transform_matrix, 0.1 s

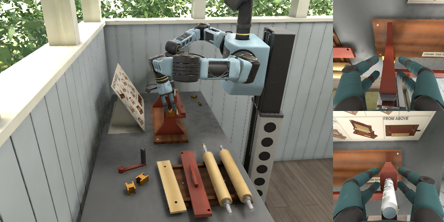R 435 -217 169, 22 3 -98, 17 -99 1, 39, tips 19 -28 130, 19 28 131, -19 28 131, -19 -28 131. L 377 109 171, -24 -2 -97, 18 -98 -2, 40, tips 19 28 131, 19 -28 131, -19 -28 131, -19 28 131. Base. Camera 287 1250 705, 8 -90 -44, -100 -9 0
right matrix: 0.961 0.172 0.218 0.435 0.170 -0.985 0.031 -0.217 0.220 0.007 -0.975 0.169; gripper: 0.039; thumb: 0.019 -0.028 0.130; index: 0.019 0.028 0.131; middle: -0.019 0.028 0.131; ring: -0.019 -0.028 0.131
left matrix: 0.953 0.180 -0.245 0.377 0.180 -0.983 -0.024 0.109 -0.245 -0.021 -0.969 0.171; gripper: 0.040; thumb: 0.019 0.028 0.131; index: 0.019 -0.028 0.131; middle: -0.019 -0.028 0.131; ring: -0.019 0.028 0.131
base: 0.000 0.000 0.000

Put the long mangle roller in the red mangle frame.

right matrix: 0.963 0.172 0.209 0.434 0.169 -0.985 0.031 -0.219 0.211 0.005 -0.977 0.219; gripper: 0.040; thumb: 0.019 -0.027 0.130; index: 0.019 0.027 0.131; middle: -0.019 0.027 0.131; ring: -0.019 -0.029 0.131
left matrix: 0.954 0.172 -0.246 0.376 0.172 -0.985 -0.023 0.108 -0.246 -0.021 -0.969 0.226; gripper: 0.053; thumb: 0.019 0.035 0.131; index: 0.019 -0.035 0.131; middle: -0.019 -0.035 0.131; ring: -0.019 0.035 0.131
